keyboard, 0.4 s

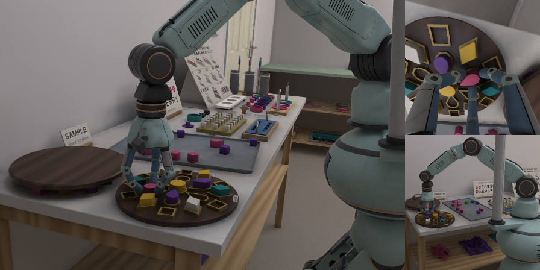R -92 328 755, 0 100 0, -80 0 60, 30, tips 0 -23 146, 20 11 147, -20 12 147. Base. Camera 365, 1 27 96, 100 -5 0

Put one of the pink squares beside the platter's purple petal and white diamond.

> a2 r28 w4 q2
